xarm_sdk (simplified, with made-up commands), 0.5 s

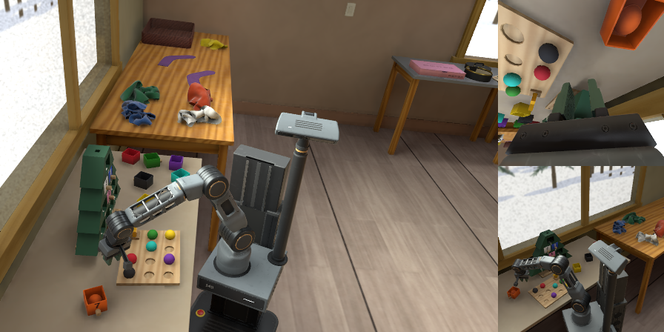R 403 -347 141, -11 -27 -96, 93 -38 0, 26. Base. Camera 1379 351 1261, -83 -22 -51, -32 94 13
arm.set_servo_cartesian([402.7, -346.8, 141.2, 180.0, 17.0, 68.0])
arm.set_gripper_position(231)
base.move(0.0, 0.0, 0.0)

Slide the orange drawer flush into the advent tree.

arm.set_servo_cartesian([514.5, -305.8, 121.4, 179.8, 13.2, 53.2])
base.move(0.1, 0.0, 0.0)
